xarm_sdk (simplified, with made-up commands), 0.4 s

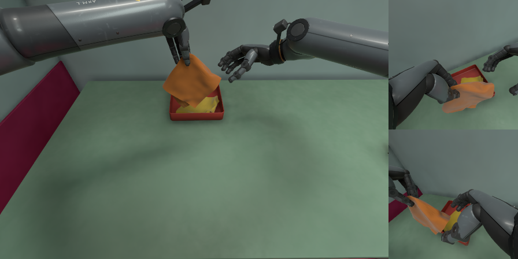R 651 -109 226, -19 74 -64, 98 20 -6, 70, tips 17 3 124, 27 89 125, 6 90 125, -16 90 121. L 645 22 272, -4 -23 -97, -99 -13 7, 0, tips 16 -34 124, 24 -51 125, 6 -50 126, -13 -48 121. Base. Head 0 49. Camera 129 0 537, 66 0 -75, 0 -100 0
right.set_servo_cartesian([651.3, -109.0, 225.7, -174.8, -50.1, 97.7])
right.set_gripper_position(618)
right.move_thumb(16.7, 3.4, 123.7)
right.move_index(27.5, 89.4, 124.6)
right.move_middle(5.6, 90.0, 124.6)
right.move_ring(-16.5, 90.4, 120.7)
left.set_servo_cartesian([645.3, 22.4, 272.1, 175.7, -12.7, -81.7])
left.set_gripper_position(0)
left.move_thumb(16.4, -34.1, 124.5)
left.move_index(23.8, -50.6, 124.9)
left.move_middle(5.6, -50.5, 126.1)
left.move_ring(-12.6, -47.8, 121.1)
base.move(0.0, 0.0, 0.0)
head.move(-0.1, 48.7)

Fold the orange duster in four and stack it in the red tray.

right.set_servo_cartesian([642.6, -78.9, 215.6, -173.9, -50.2, 95.6])
right.move_thumb(16.8, 3.2, 123.5)
right.move_index(27.2, 88.8, 124.5)
right.move_middle(5.6, 90.1, 124.5)
right.move_ring(-16.3, 90.5, 120.6)
left.set_servo_cartesian([645.1, 22.5, 272.4, 175.8, -12.7, -81.7])
left.move_thumb(18.6, -57.1, 116.6)
left.move_index(22.7, -37.2, 119.8)
left.move_middle(5.6, -42.9, 122.2)
left.move_ring(-13.1, -48.2, 121.1)
base.move(0.2, 0.0, 0.0)
